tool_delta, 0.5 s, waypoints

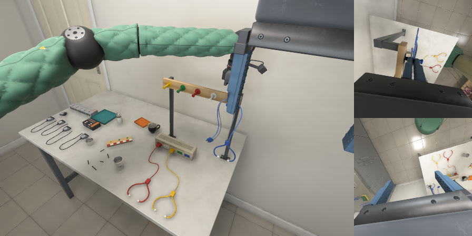R 125 112 162, 0 100 0, -84 0 55, 110. L 220 341 627, 0 100 0, -50 0 -87, 6. Camera 760, 1 58 82, 100 -1 0

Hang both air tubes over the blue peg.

R500501500 L500500497500500500509
